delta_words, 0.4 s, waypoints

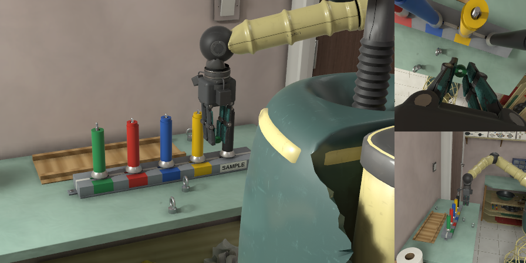R 58 565 1356, 1 100 0, 92 -1 39, 23. Base. Camera 709, 1 38 92, 100 -2 0

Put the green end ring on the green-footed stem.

R left 140 up 53 near 12 tipaway 0 close 22 B500500500
